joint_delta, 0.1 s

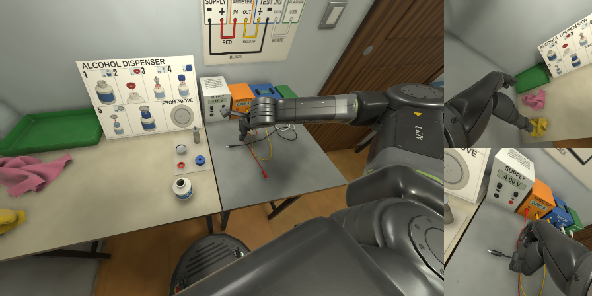R joints 100 67 -107 126 48 -74 96, 454 -283 62, 2 10 -99, 90 -44 -2, 16, tips 17 25 106, 17 69 108, 6 44 74, -10 40 66, -21 39 59. L joints 122 52 -55 76 77 -115 20, 461 384 479, 0 0 -100, -100 0 0, 96, tips 15 12 123, 21 -106 124, 4 -106 125, -13 -107 122, -28 -104 102. Torso joints 250. Base. Head -24 48. Camera 102 -31 512, 55 -27 -79, -40 -92 3

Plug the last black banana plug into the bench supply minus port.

R467486487515447548483501t500500500i500500500m500500500r500500500l500500500 L501500500500500500500500 B500500500
